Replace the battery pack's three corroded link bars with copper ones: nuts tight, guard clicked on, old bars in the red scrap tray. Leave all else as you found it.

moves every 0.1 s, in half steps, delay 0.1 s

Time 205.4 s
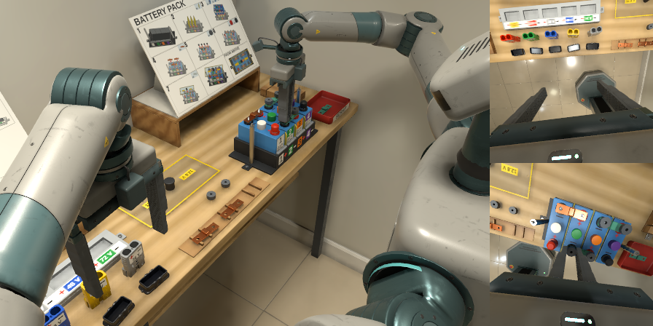C538 R528669517500600500537500593022e612611526 L457630358500600500553500585128e452584276

R503498497500448500500
hold
hold
hold
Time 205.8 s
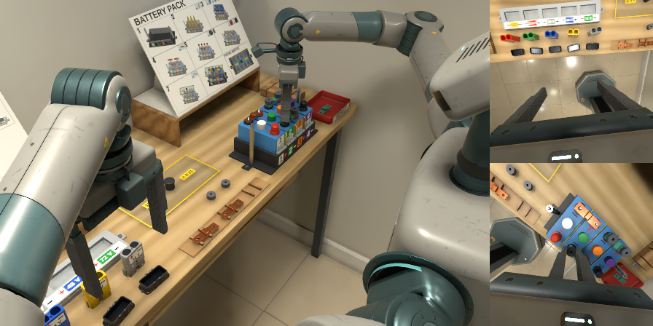C538 R528669517500600500505500600022e613610526 L457630358500600500553500585128e452584276

hold
R503500497499506499510
R503500497499516499509
R503500497500552500500
R501498499500592500500
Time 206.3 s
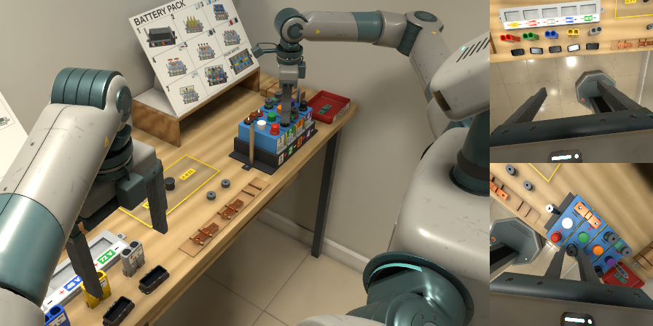C538 R528669517500600500507500600031e612610526 L457630358500600500553500585128e452584276

R501498499501620501500
R501498499500632500500e497498500
R501498499500634500500
R501498499500636500500
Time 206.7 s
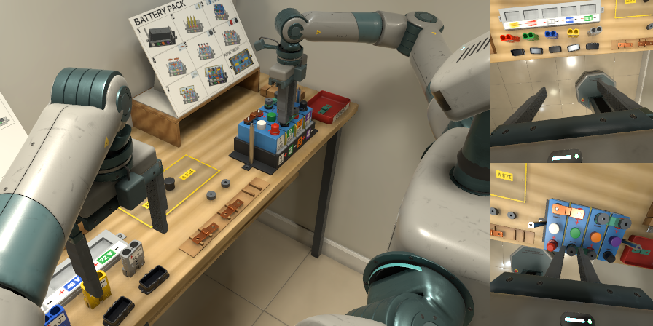C538 R528669517500600500562500579031e613611526 L457630358500600500553500585128e452584276

R501498499500636500500e496490499
R501498499500636500500
R501498499500636500500
R501498499501636499500
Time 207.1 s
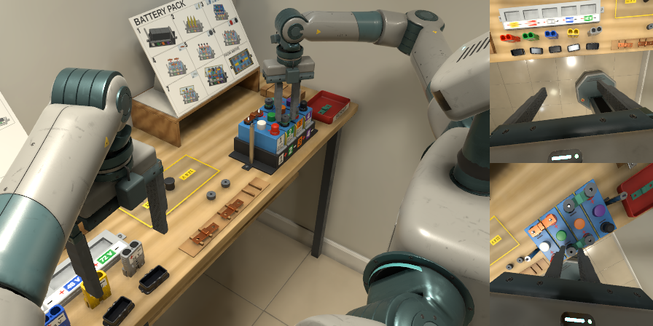C538 R528669517500600500599500512031e613609526 L457630358500600500553500585128e452584276

R501498499501636499500
R501498499501634499500e497494500
R501498499501634501500
R501498499501636501500
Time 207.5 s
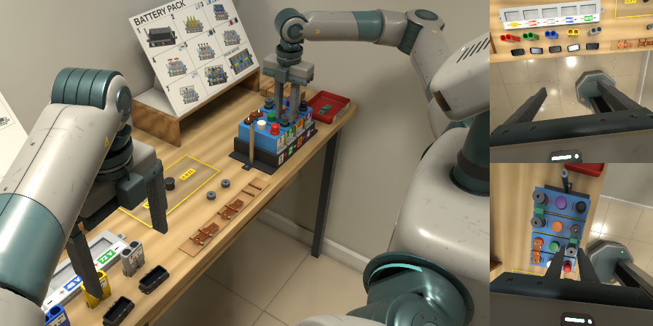C538 R528669517500600500579500438031e613609526 L457630358500600500553500585128e452584276

R501498499501636501500e496492499
R501498499500636500500
R501498499500636500500
R501496499500636500500
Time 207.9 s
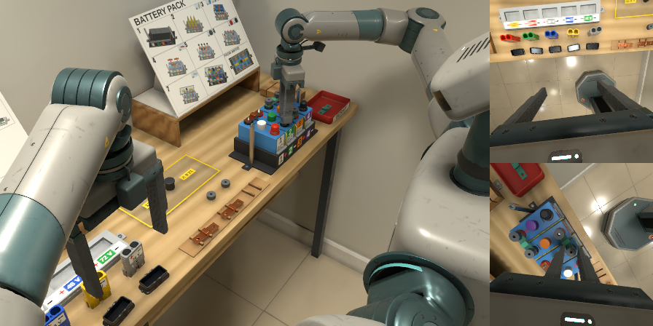C538 R528669517500600500512500401031e613608526 L457630358500600500553500585128e452584276

R501498499500636500500e494496500
R501498499500636500500
R501498499501634499500
R503498497501634499500e493490499
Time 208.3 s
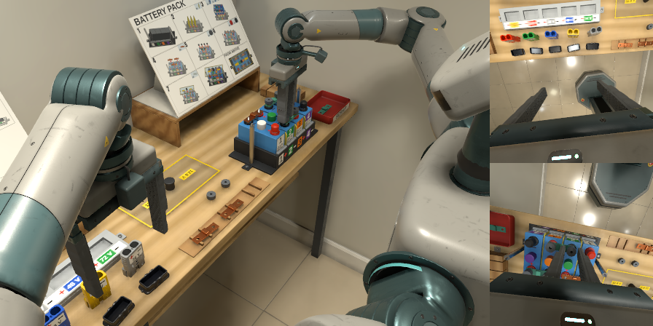C538 R528669517500600500438500422031e613607525 L457630358500600500553500585128e452584276

R501498499501636499500
R500498497500636500500
R500498497500636500500
R501498499500628500500e496490499
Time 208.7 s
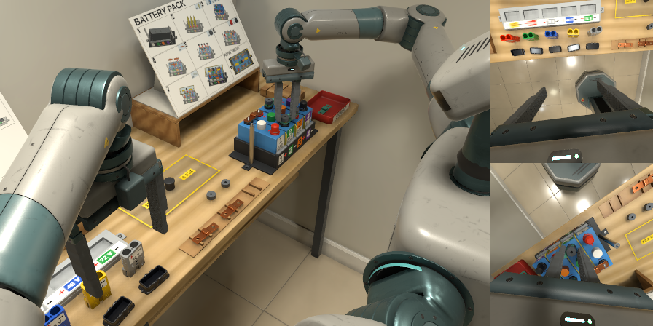C538 R528669517500600500401500488031e613606525 L457630358500600500553500585128e452584276

R501498499501596499500
R501498499500558500469
R501498499500522500500
R501498499500494500500
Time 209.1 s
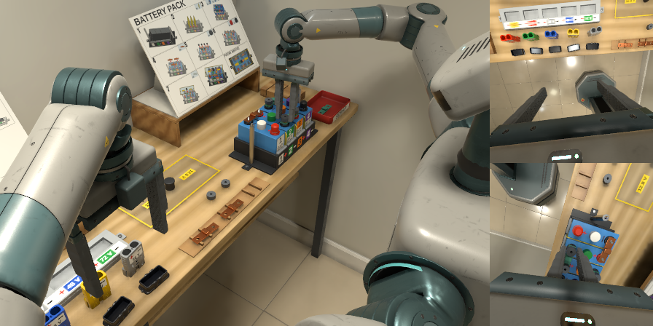C538 R528669517500600500412500547024e613605525 L457630358500600500553500585128e452584276

R501498499500450500500
R501498499500408500500
R501498499500378500500
R501498499500368500500
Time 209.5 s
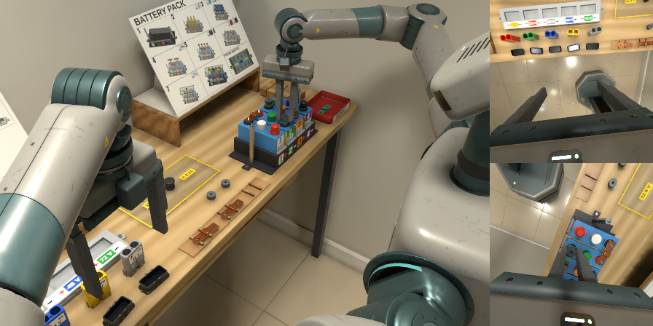C538 R528669517500600500404500528024e613606525 L457630358500600500553500585128e452584276

R501498499499364501500e499506501
R501498499499364501500
R501498499499364501500
R501498499499364501500e497502500
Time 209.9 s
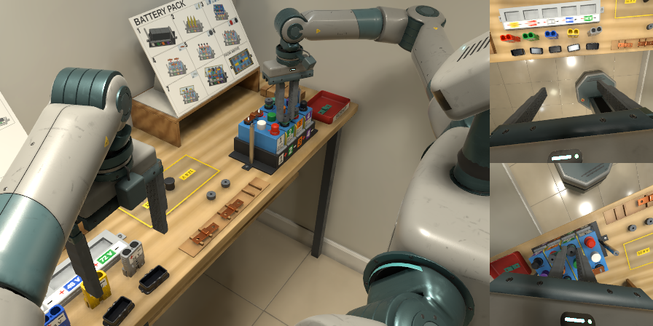C538 R528669517500600500412500453024e613607525 L457630358500600500553500585128e452584276

R501498499499362501500
R501498499499362501500
R501498499499362501500
R501498499499364501500e497502500
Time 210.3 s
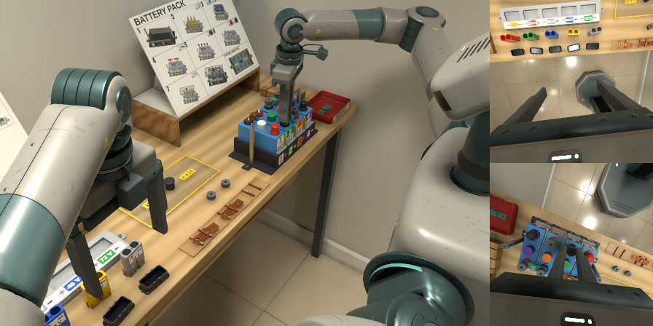C538 R528669517500600501472501404024e613608526 L457630358500600500553500585128e452584276

R501498499497364500500
R501498499497364500500
R501498499497362500500
R501498499497362500500
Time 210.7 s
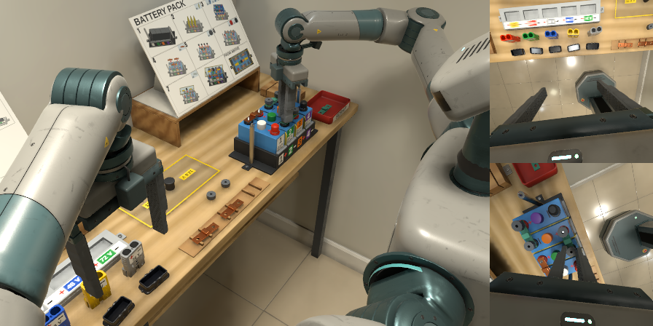C538 R528669517500600501548501412024e613608526 L457630358500600500553500585128e452584276

R501498499499364499500e496504501
R503498497499364499500
R503498497500364500500
R503498497500362500500e494500500
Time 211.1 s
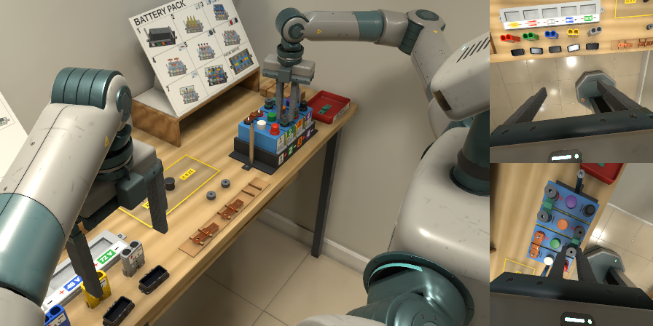C538 R528669517499600500596501473024e613609526 L457630358500600500553500585128e452584276

R503498497500362500500
R503498497500362500500
R503498497500364500500
R503498497500364500500e492502500
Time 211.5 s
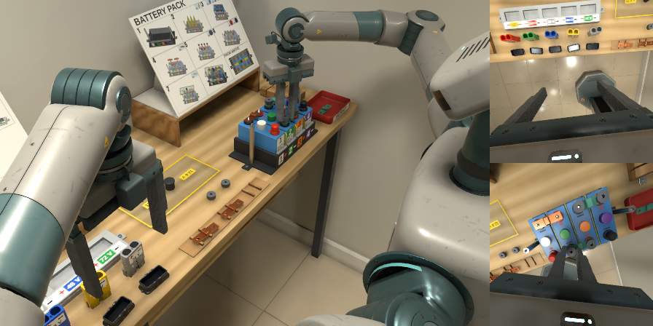C538 R528669517499600500587501550024e613610526 L457630358500600500553500585128e452584276

R503498497500364500500
R503498497500370500500
R503498497500406500500
hold
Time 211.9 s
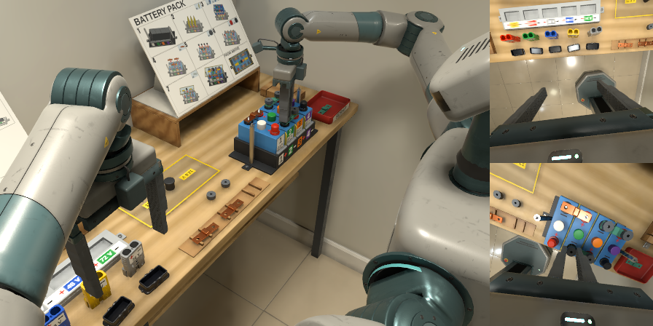C538 R528669517500600500527500596024e613611526 L457630358500600500553500585128e452584276

R503498497500482500500
hold
hold
hold
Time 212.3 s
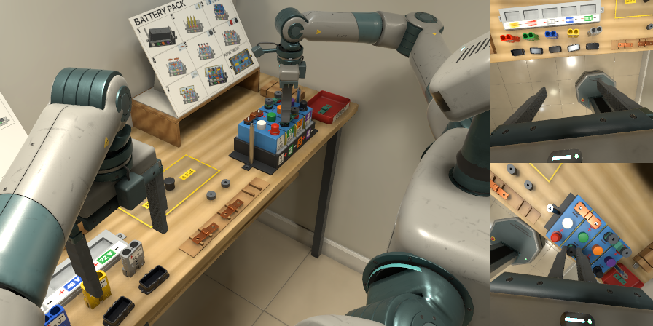C538 R528669517500600500505500600024e613611526 L457630358500600500553500585128e452584276

R503498497500506500510
R501500499500516500507
R501500499500554500500
R500500500500594500500e494496500
